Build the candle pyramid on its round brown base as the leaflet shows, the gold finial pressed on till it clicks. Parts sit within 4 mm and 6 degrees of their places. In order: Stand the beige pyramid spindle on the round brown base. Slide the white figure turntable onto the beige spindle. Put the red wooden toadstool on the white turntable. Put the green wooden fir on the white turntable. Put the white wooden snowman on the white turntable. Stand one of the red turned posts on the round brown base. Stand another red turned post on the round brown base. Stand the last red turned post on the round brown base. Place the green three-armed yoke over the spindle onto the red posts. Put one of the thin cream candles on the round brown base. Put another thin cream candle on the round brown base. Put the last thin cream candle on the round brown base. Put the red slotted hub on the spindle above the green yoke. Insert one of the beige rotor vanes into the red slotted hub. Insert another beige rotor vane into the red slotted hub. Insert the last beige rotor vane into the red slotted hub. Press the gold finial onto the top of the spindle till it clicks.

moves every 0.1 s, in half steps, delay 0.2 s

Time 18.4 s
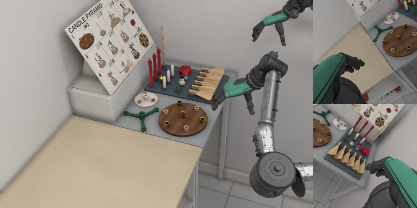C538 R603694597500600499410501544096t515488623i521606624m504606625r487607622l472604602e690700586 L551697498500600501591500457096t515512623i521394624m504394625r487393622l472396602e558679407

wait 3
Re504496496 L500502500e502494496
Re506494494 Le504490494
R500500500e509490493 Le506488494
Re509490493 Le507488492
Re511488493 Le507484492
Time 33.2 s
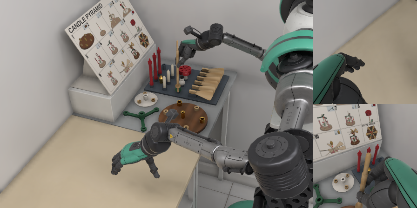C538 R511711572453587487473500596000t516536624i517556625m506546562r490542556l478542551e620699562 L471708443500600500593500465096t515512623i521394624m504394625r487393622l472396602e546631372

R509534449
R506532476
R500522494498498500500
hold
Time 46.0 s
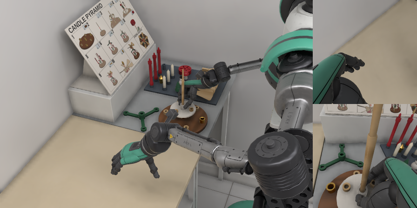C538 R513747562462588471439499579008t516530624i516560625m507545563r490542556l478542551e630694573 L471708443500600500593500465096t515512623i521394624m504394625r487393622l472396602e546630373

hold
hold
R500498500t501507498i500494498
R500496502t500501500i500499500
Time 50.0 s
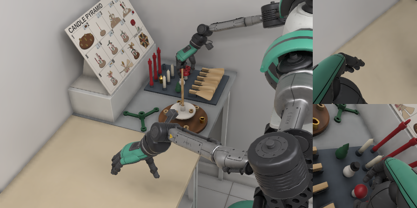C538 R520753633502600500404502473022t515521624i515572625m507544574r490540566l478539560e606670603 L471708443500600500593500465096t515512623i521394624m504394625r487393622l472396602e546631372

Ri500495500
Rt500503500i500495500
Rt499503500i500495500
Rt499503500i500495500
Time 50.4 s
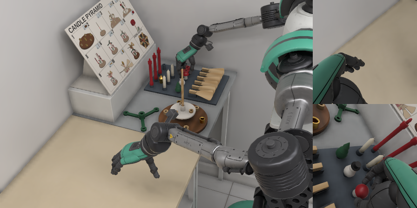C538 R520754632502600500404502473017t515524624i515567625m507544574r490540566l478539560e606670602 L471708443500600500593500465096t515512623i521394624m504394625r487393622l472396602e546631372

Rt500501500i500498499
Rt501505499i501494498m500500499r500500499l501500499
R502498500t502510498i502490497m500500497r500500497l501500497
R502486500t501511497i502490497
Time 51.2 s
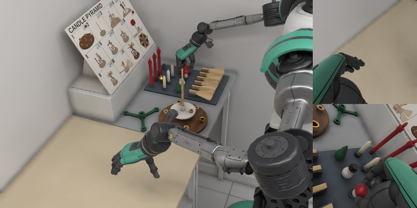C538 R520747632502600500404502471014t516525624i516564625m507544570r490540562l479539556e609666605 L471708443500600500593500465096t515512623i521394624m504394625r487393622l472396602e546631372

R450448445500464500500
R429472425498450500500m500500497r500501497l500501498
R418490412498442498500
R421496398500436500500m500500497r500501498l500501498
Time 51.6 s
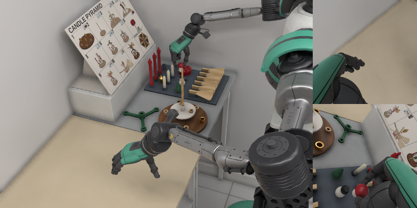C538 R507736619502600500418501443014t516526624i516564625m507544566r490540559l479540553e601665605 L471708443500600500594500465096t515512623i521394624m504394625r487393622l472396602e546631372

R433496391500432500500
R458496383500428500500m500501498r500501498l500501498
R480494376500428500500e439494460
R508494376500432500500e472502476
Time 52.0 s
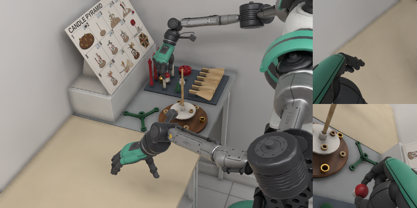C538 R495735597501600500452501412014t516526624i516564625m507544564r490541557l478541552e579665594 L471708443500600500594500465096t515512623i521394624m504394625r487393622l472396602e546631372

R528496380500434500500m500500499r499502499e493510485
R540498384498438500500
R543500391498442500500
R538502410498454500500
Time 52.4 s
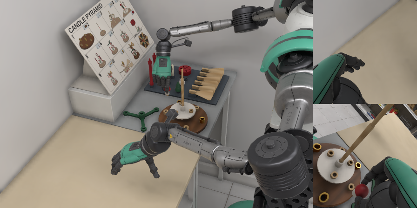C538 R499734571500600501501501400014t516526624i516564625m507545563r490543556l478542551e575667590 L471708443500600500593500465096t515512623i521394624m504394625r487393622l472396602e546630373

R528506436498468498500
R516516463498482498500
R507522484500492500500
R502516498500498500500
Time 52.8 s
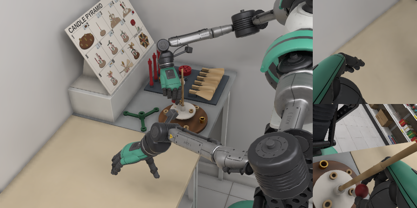C538 R505736556500600501527501404014t516526624i516564625m507545563r489543555l478542551e575670587 L471708442500600500593500465096t515512623i521394624m504394625r487393622l472396602e546630373

hold
hold
hold
R500500500498500500500
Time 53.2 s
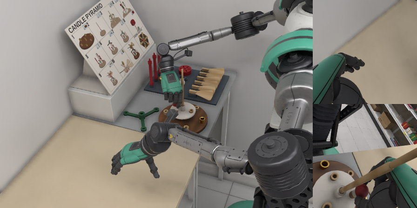C538 R505738556500600501528501404014t516526624i516564625m507545563r489543555l478542551e575670586 L471708443500600500593500465096t515512623i521394624m504394625r487393622l472396602e546630373

R498502498496500500500
R498504498
R498506498498498502500
R500510500
R500510500500496500500
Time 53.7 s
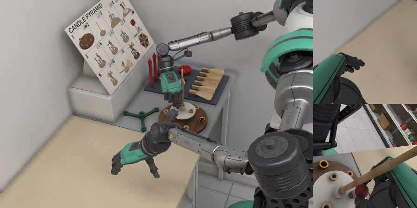C538 R505739555500600499529499404014t516526624i516564625m507545563r489543555l478542551e574671585 L471708443500600500594500465096t515512623i521394624m504394625r487393622l472396602e546630372

R502510498t502511498i501490498
R502510498500496500500
hold
hold
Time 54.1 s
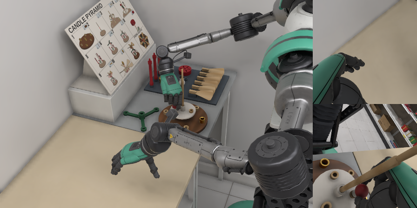C538 R505741555500600498531499405014t516526624i516565625m507545563r489543555l478542551e573671584 L471708443500600500594500465096t515512623i521394624m504394625r487393622l472396602e546630372

R500498500t501509498
Rt500504499i500495499
Rt499500500i500501500
R500498500t500499500i500501500
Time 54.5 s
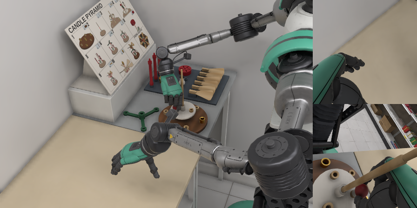C538 R505741555500600498532498405014t517526624i515565626m507545563r489543555l478542551e573671584 L471708443500600500593500465096t515512623i521394624m504394625r487393622l472396602e546630372

Rt500498500i500502500
R500496500t500498500i500502500
R500486500t500496500i500504500
R500472502t499498500m500499505r500499502l500499501
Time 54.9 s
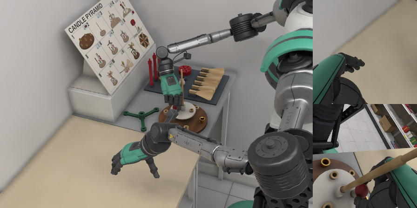C538 R505741555500600498532498405017t517524624i515567626m507545563r489543555l478542551e573671584 L471708443500600500593500465096t515512623i521394624m504394625r487393622l472396602e546630372

R497462508500506498500t499493500i500508499m500499506r500498506l501498506
R495458514500512496500t499495500m499500507r500498505l501499504
R488474531500526494500m499500506r500499507l501499503
R481494551499542492500m500500505l501499503
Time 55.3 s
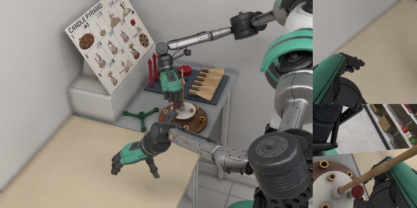C538 R505735556501600499529498404024t516519624i515573625m507544568r490541559l478540554e574669587 L471708443500600500593500465096t515512623i521394624m504394625r487393622l472396602e546630372

R473504568499556490500m500500504r500499504
R473508580499564486500m500500502r500500502e503488512
R478508585499568486500l500500502e507488516
R486506583499568488500r500500501e519494521
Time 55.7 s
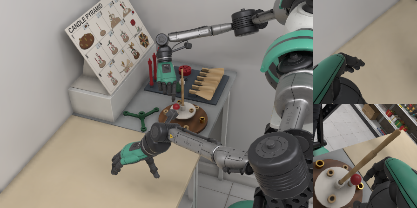C538 R500733568507600497495497400029t515517624i515577625m506544574r490540565l479539558e575667589 L471708443500600500593500465096t515512623i521394624m504394625r487393622l472396602e546630372

R499506582497568488500e532500526
R511508583495568490500e546504531
R523508582493568489500e564506534
R533506580493568491500e574504539
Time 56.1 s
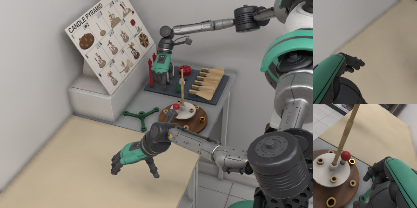C538 R499735586514598489446498416029t515517624i515577625m506544574r490540566l479539559e581667594 L471708443500600500593500465096t515512623i521394624m504394625r487393622l472396602e546631373

R539508577493566491500
R540508569490560493500
R531520552492546495500
R522530536496530496500
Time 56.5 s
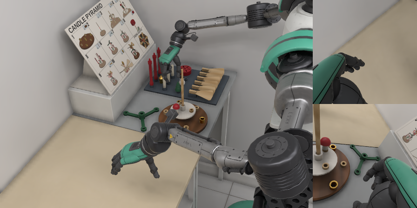C538 R507737605512596475409500458029t515517624i515577625m506544574r490540566l479539559e597667602 L471708443500600500593500465096t515512623i521394624m504394625r487393622l472396602e546630372

R509534519498516498500
R502530506
R500518498
hold
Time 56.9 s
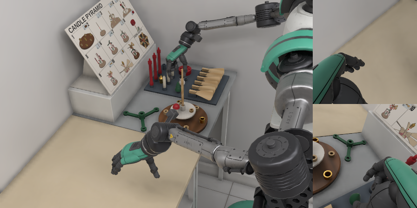C538 R510743609509595471404501472029t515517624i515577625m506544574r490540566l479539559e599670601 L471708443500600500594500465096t515512623i521394624m504394625r487393622l472396602e546630372

hold
hold
R500514500
R500530500t500501500i500499500
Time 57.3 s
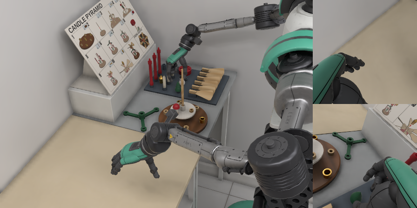C538 R510744609509595471404501472029t515517624i515577625m506544574r490540566l479539559e599670601 L471708443500600500593500465096t515512623i521394624m504394625r487393622l472396602e546630372

R500542500t500504500i500497500
R500546502t500501500i500499500
R500542500t500503500i500498500
R500534500t500507499i500494499m500500498r500500497l500501498
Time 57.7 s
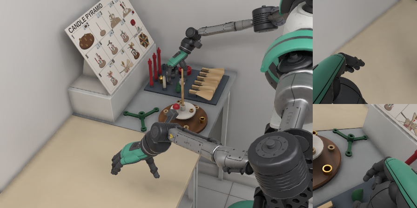C538 R510752609509595471404501472026t515519624i515575625m506544574r490540566l479539559e594673597 L471708443500600500593500465096t515512623i521394624m504394625r487393622l472396602e546630372

R500522500t500504500i500496500m500500501r501500500l500500501
R500510500t500503500m500500501l500500501
R500506500t500502501i500498501r500500502
Rt500503500i500497500
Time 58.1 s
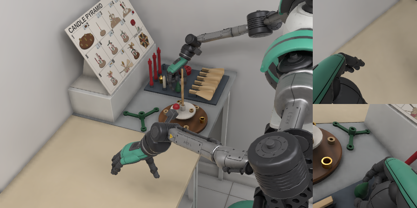C538 R510758609509595471404501471019t515523624i515571625m506543574r490540565l478539559e590674594 L471708443500600500593500465096t515512623i521394624m504394625r487393622l472396602e546630372

R500502500t500503500i500496500
Rt499504500i499496500
Rt499504500i499496500
Rt499500500i499500500
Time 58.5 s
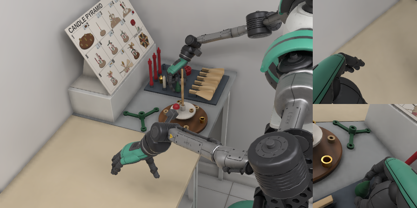C538 R510759609510595471404501472016t516526624i516569625m506543574r490540566l478539560e590674594 L471708443500600500593500465096t515512623i521394624m504394625r487393622l472396602e546630372

Rt501504499i501496499m500500499r500500499l501500499
Rt501509498i502492498m500500497r500500497l501500497
R500498500t501511497i502489497
R500486498m500500497r500500497l501500497
R500474498500502500500t501511497i501489497m500500497r500500497l501500497
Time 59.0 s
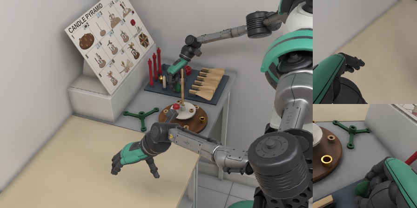C538 R510759609510595471404501472014t515527624i516567625m506544573r490540565l479539558e590674594 L471708443500600500593500465096t515512623i521394624m504394625r487393622l472396602e546630372

R503466488502512500500m500500497r500500497
R508464474502524500500m500500497r500500497l500500498e578486537
R515470457500538500500m500500497r500500497l500500498
R518480445498548500500
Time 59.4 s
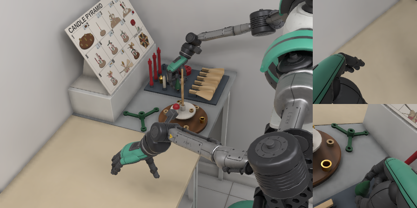C538 R510752607507596472402501481013t516527624i515567625m506544568r490540561l479539555e601672599 L471708443500600500593500465096t515512623i521394624m504394625r487393622l472396602e546630373

R516486439498550502500m500500497r500501497l500501498
R514486441498548502500e554492508
R512484441496544502500e549518487
R510484443498546500500m500501498r499501499l500501499e546538473
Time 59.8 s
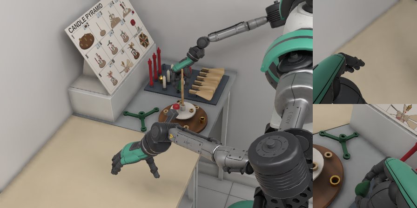C538 R513749595496596472401501516013t516527624i515567625m506544565r490541557l479540552e616668604 L471708443500600500593500465096t515512623i521394624m504394625r487393622l472396602e546630372

R512484439500552500500e543550459
R514484437500558500500
R517480431500564500500r500502499l500501499
R519482423500568500500
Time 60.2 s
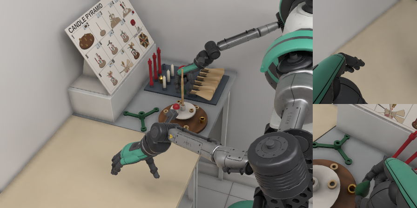C538 R516745582485596475415500552013t516527624i515567625m506545563r490541557l478541551e626678596 L471708443500600500594500465096t515512623i521394624m504394625r487393622l472396602e546631372

R519480421500570500500
R517482423500570500500
R514488435500558500500
R509498451500542498500
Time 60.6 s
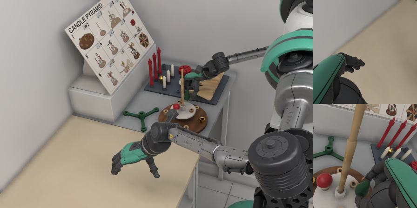C538 R520741568475595483446500584013t516528624i515567625m506545563r490543556l478542551e628694574 L471708443500600500594500465096t515512623i521394624m504394625r487393622l472396602e546631372

R506512470500524498500
R503522486500510498500e489506485
R502518496
R500506500
